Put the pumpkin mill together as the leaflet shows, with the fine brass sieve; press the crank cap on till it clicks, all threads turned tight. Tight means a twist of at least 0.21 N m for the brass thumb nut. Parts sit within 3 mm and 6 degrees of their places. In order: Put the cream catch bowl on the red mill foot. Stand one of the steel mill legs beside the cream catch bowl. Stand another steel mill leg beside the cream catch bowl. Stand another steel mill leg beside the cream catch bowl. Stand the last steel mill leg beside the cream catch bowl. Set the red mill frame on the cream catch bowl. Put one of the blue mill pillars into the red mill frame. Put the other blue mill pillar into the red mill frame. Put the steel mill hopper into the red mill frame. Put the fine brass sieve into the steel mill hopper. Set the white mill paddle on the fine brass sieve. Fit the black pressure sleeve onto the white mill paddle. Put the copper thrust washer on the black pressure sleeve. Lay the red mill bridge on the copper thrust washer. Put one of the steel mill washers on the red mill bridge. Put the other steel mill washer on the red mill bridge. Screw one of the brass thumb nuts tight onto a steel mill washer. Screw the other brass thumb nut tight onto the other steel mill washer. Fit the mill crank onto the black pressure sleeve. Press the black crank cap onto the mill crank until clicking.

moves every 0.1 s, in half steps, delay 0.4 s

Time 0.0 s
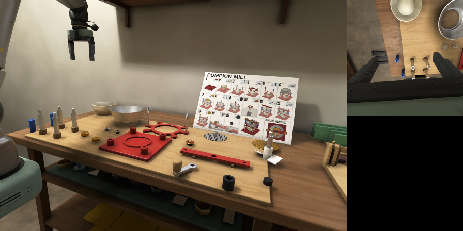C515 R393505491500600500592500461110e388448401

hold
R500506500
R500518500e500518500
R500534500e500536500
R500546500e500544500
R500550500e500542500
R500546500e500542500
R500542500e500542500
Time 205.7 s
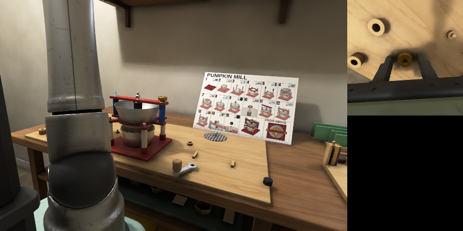C515 R416574432500600500593500537050e445465362

hold
R500498500500498500500
R502484499500490500500
R504468499501480498500
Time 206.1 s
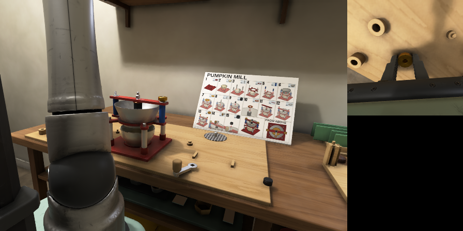C515 R416574432500600500593500537029e445465363

R509452498501472498500
R513440497500468500500
R522424494500468500500
R529414491498466499500
R534408491498466499500
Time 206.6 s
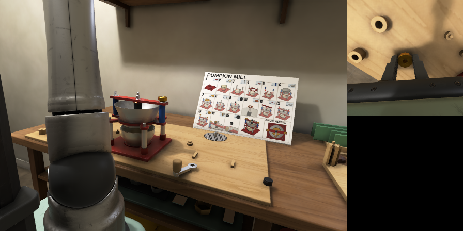C515 R417571431500600500590499544029e446464361

R538406492500466500500
R542406491500466500500
R546410490498466499500
R551416487498466499500
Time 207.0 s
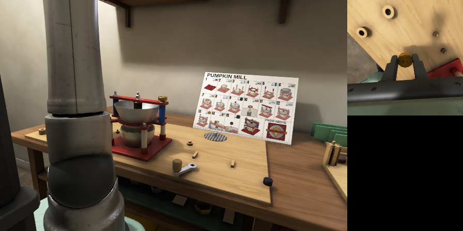C515 R421555430500600501575499566029e452461352

R556422486500466500500
R558438487500468500500
R555458488501468498500
R549480488501468498500
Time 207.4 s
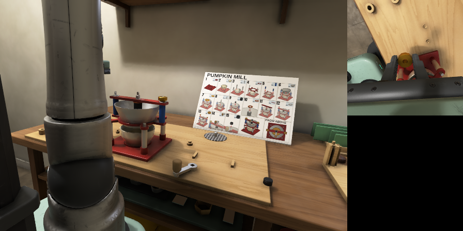C515 R431534428500600500556500583029e457459343

R542498491500470500500
R526512495498476499500
R513516497499484498500
R504512499
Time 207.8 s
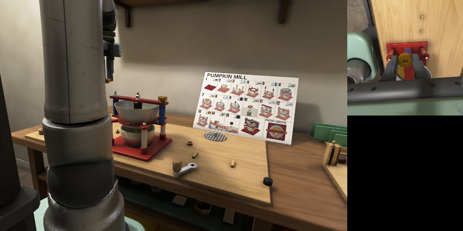C515 R443520425500600501533499594029e460459336

hold
hold
hold
hold
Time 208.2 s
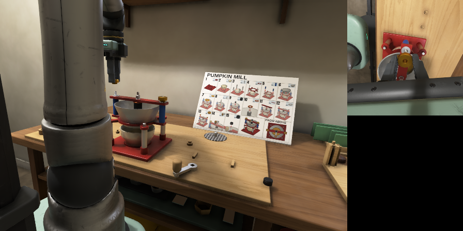C515 R449522424501600500515500599029e461459334

hold
R500502500
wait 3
R500502500
R499506502501500502500
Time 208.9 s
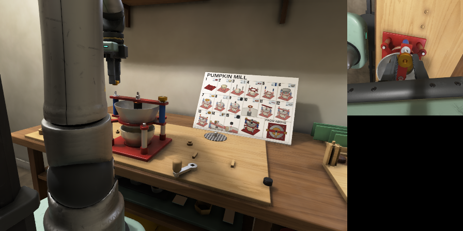C515 R449522424501600500514500599029e461459334

R499508502
R500508500
R500508500
R500508500
R500510500
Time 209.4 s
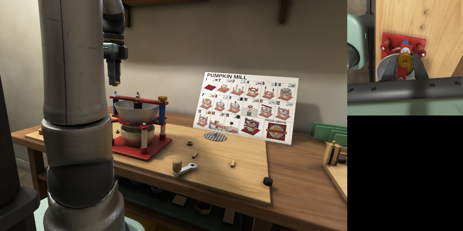C515 R449523424500600501514499599029e461459334

R500510500
R499510502
R500510500
R500510500
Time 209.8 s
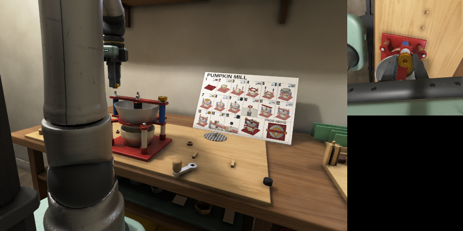C515 R449525424500600501514499599029e461459334

R500510500
R500510500
R500510500
R500508500
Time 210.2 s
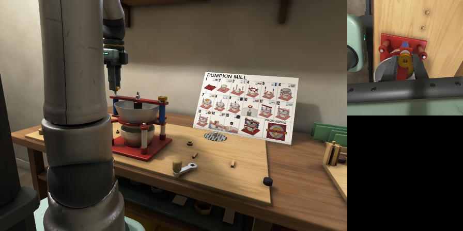C515 R449528424500600501514499599029e461459335

hold
hold
R500500500499540502500
R500502500499582502500
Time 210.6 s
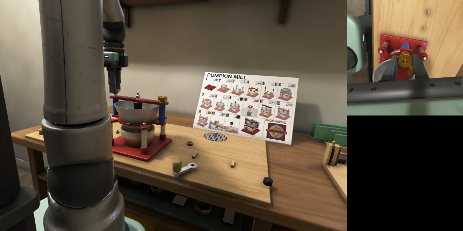C515 R449530424500600501514499599029e461459335

R500502500500596500500
R500500500500598500500
R500500500499598502500
R500502500499596502500
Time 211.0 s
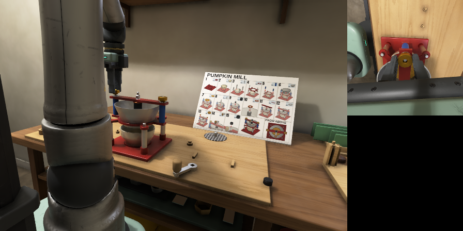C515 R449530424499600500535500594029e461459335

R500502500499598502500
R500502500498598501500
R498502499498598501500
R498502499499598502500
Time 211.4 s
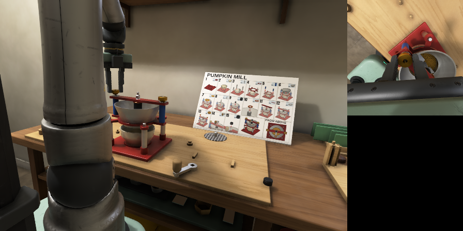C515 R449530424500600501589500545029e460459335

R498500499499596502500
R498500499499596502500
R498500499499598502500
R498500499499598502500
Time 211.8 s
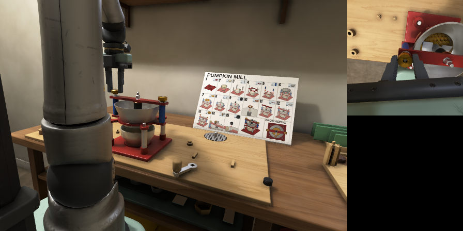C515 R450530424500600500596500472029e460459335

R498500499499598502500
R498500499499596502500
R498502499499598502500
R498502499500592500500
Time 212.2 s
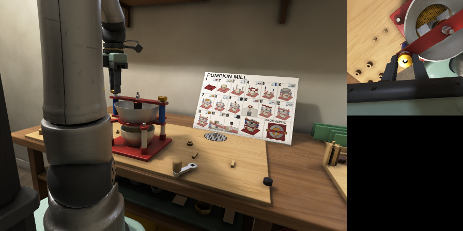C515 R450530424500600500552500414029e460459335

R498500501500556500500
hold
hold
hold
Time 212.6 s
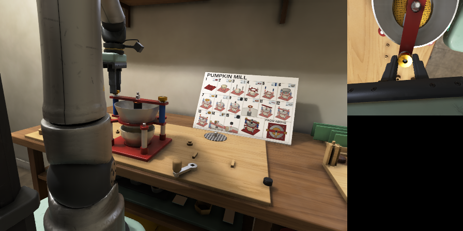C515 R450530424499600500480500402029e459459335

R498502501500500500513
hold
R500500500
hold
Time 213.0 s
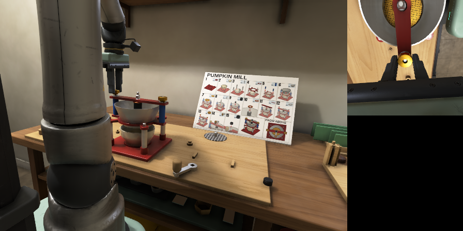C515 R450530424500600500465500406029e459459335

R500500500502476501500
R500500500502432501500
R500500500500402500500
R500500500500396500500
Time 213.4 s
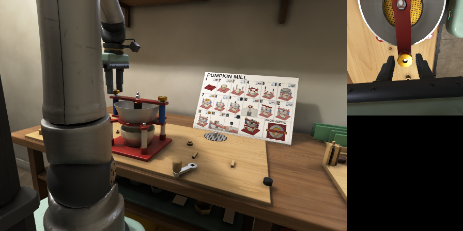C515 R449531424500600500464500407042e459459335

R500500500501396498500
R500500500501394498500
R500500500500394500500
R500500500500394500500
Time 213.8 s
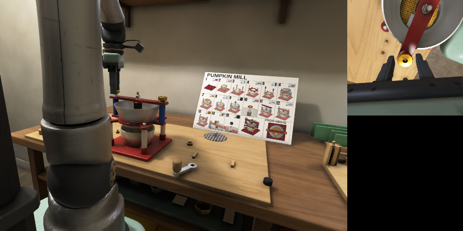C515 R449531424499600500518501402042e459459335

R500500500500394500500
R500500500501394498500
R502500501501394498500
R500500500500396500500
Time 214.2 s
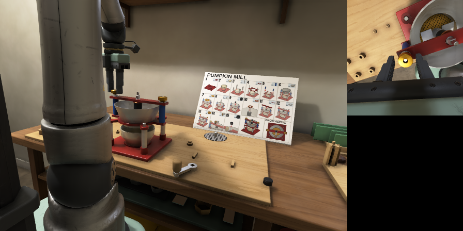C515 R449531424499600501583501445042e460459335

R500500500500396500500
R500500500500394500500
R500500500500394500500
R500500500502394501500
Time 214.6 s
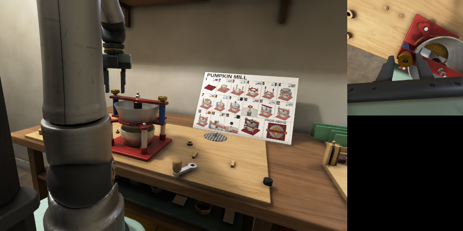C515 R449531424500600500597500523042e460459335

R500500500502394499500
R500500500501394498500
R500500500500396500500
R500500500500396500500
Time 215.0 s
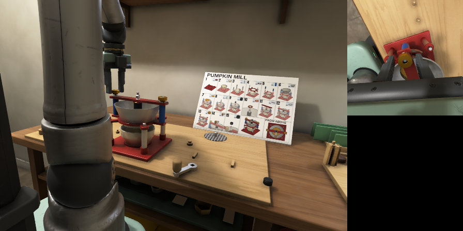C515 R449531424499600500551500586042e460459335

R500500500501394498500
R500500500502394499500e509500498
R500500500502418501500
R500500500500462500500
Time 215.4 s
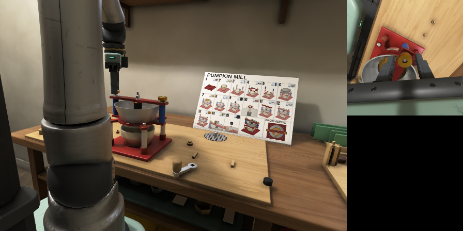C515 R449530424499600500473499596042e460459335

R502500501500492500500
hold
R500500500500500500460
R500500500500500500460
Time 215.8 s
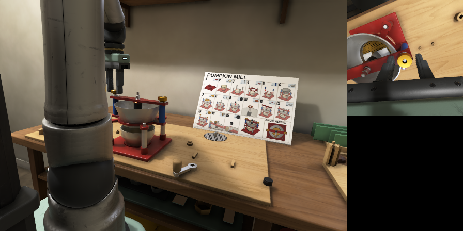C515 R449531424499600501419499559042e461459335

R498500499500500500473
hold
R500500500500526500500
R500500500500568500500
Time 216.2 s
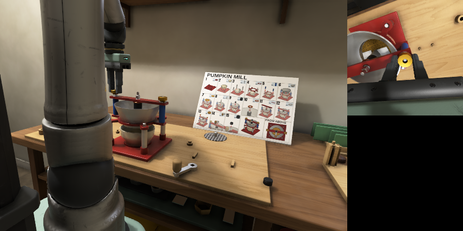C515 R450530424499600501418499558027e461459335

R498500499499596502500
R498500499499604502500
R498500499498606501500
R498500499498606501500
R498500499499604502500
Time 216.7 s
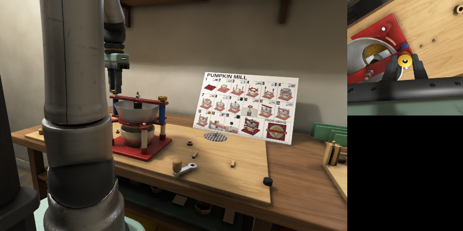C515 R450531424500600501435499576027e461459335

R498500499499606502500
R498500499499606502500
R498500499499606502500
R500500500499606502500
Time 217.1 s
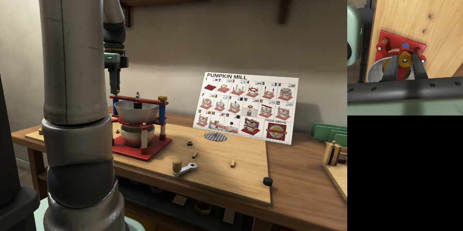C515 R450531424500600501509499600027e461459335

R499500502499606502500
R498500501499606502500
R498500499499606504500
R500500500501606502500
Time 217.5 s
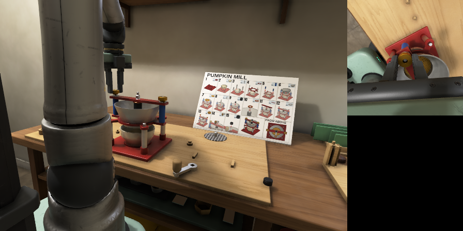C515 R450531424500600501579499562027e460459335

R500500500501606502500
R500500500501606502500
R500500500501606502500
R500500500501606502500
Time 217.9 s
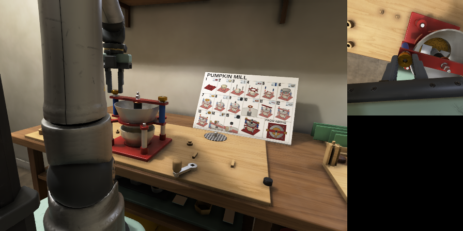C515 R449531424500600500599500486027e460459335

R500500500501606502500
R500500500501606502500
R500500500500606500500
R500500500500580500500
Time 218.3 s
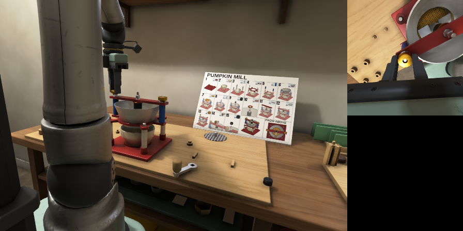C515 R449531424500600500558500419027e460459335

R500500500500538500500
R500500500500510500500
hold
hold
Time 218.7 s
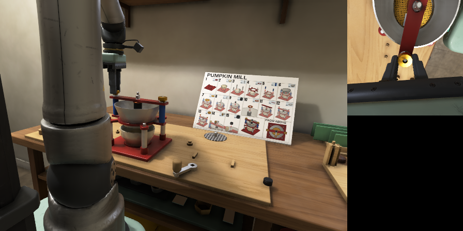C515 R449531424500600500481500402027e459459335

R500500500500500500515
hold
hold
hold
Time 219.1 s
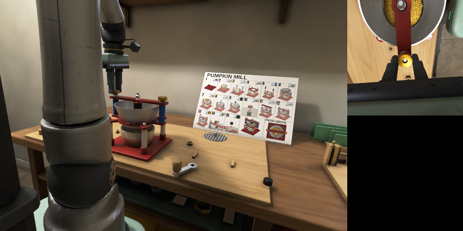C515 R449531424500600500465500406027e459459335

R500500500500476500500
R500500500500432500500
R500500500500404500500
R500500500500396500500
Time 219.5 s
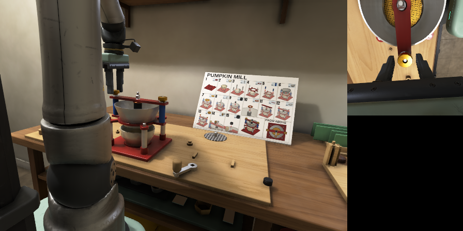C515 R449531424500600500464500407042e459459335

R500500500500394500500
R500500500502394501500
R500500500502394501500
R500500500501394498500
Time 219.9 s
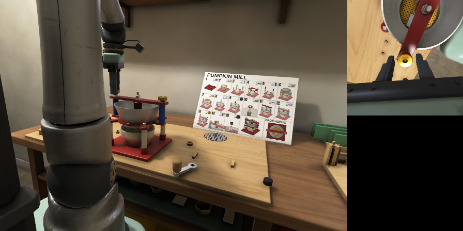C515 R449531424500600500517500402042e459459335

R500500500501394498500
R500500500500396500500
R500500500500396500500
R500500500501394498500
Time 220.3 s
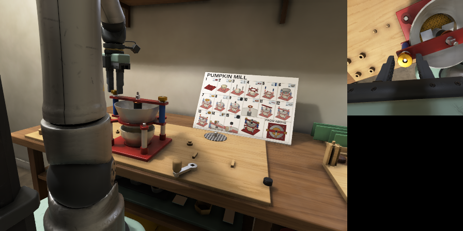C515 R449531424499600501584501445042e460459335

R500500500501394498500
R500500500500394500500
R500500500500394500500
R500500500500394500500
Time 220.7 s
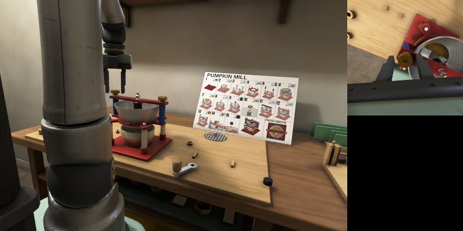C515 R449531424499600500598501522042e460459335

R500500500501396498500
R500500500502396499500
R500500500502394501500
R500500500500394500500
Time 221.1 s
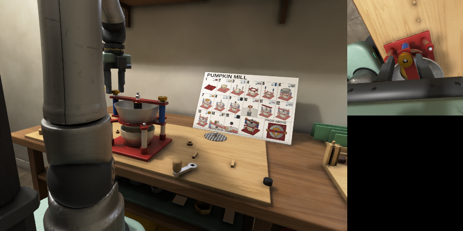C515 R449531424499600500551500586042e460459335

R500500500500394500500
R500500500500394500500
R500500500501420498500
R500500500501462498500
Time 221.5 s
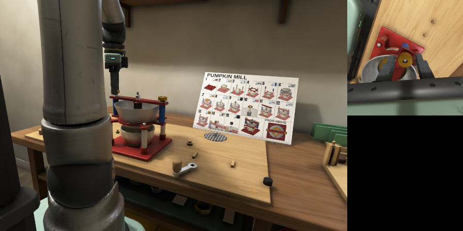C515 R449531424499600501473499596042e460459335

R500500500
hold
R500500500500500500460
R500500500500500500460
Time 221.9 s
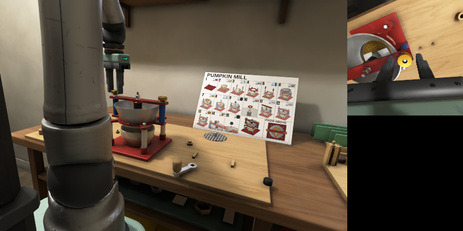C515 R449531424500600500420500559042e460459335

R500500500500500500463
hold
R500500500499526502500
R500500500499568502500e508502500
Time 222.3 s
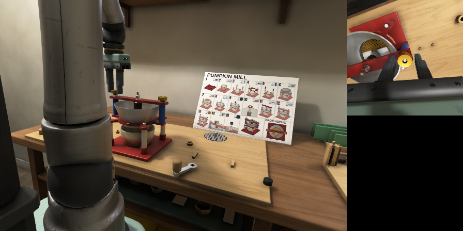C515 R449531424500600500418500558029e460459335

R500500500500596500500
R500500500500604500500
R500500500500606500500
R500500500500606500500
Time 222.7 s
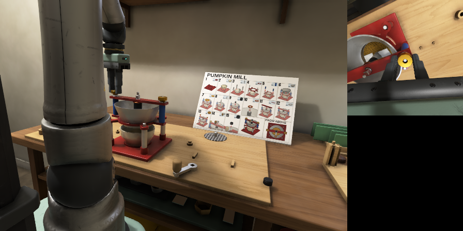C515 R449531424499600500428500570029e460459335

R500500500500606500500
R500500500499606502500
R500500500499606502500
R500500500500604500500
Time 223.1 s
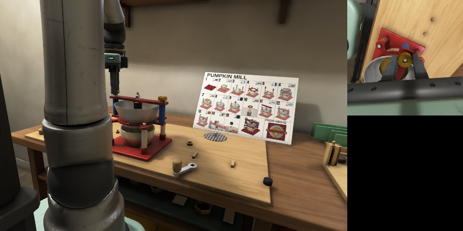C515 R449531424500600500499500600029e461459335

R500500500499606502500
R500500500499606502500
R500500500498606501500
R500500500499606502500
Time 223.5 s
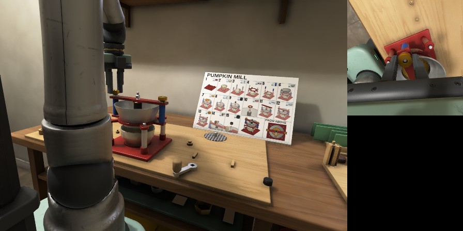C515 R449531424500600501572500569029e461459335

R500500500499606502500
R500500500499604502500
R500500500499606502500
R500500500499606502500
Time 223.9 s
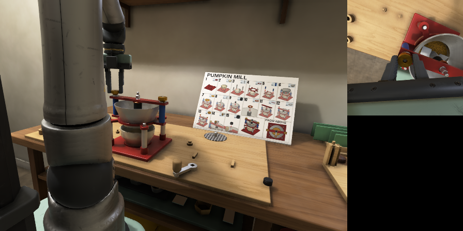C515 R449531424500600500600500496029e460459335

R500500500499606502500
R500500500500606500500
R500500500500606500500
R500500500500604500500
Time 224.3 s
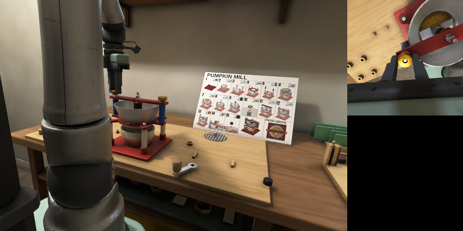C515 R449531424500600500566500425029e460459335

R500500500500582500500
R500500500500538500500
hold
hold
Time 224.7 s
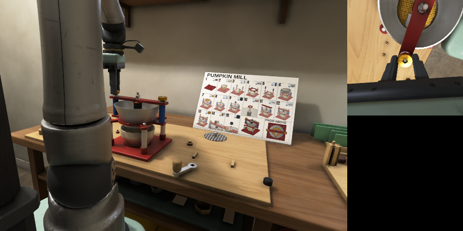C515 R449531424500600500491500400029e460459335

R500500500500500500513
hold
hold
hold
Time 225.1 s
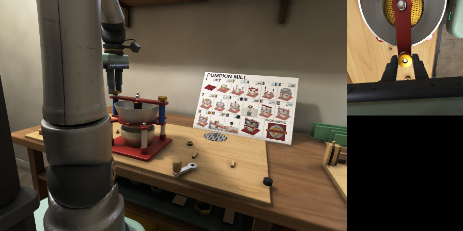C515 R449531424500600500465500406029e460459335

R500500500500494500500
R500500500500456500500
R500500500500414500500
R500500500500398500500
R500500500500394500500
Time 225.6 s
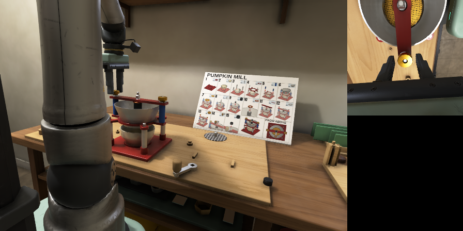C515 R449531424500600500465500406042e460459335

R500500500500394500500
R500500500500394500500
R500500500500394500500
R500500500502394501500
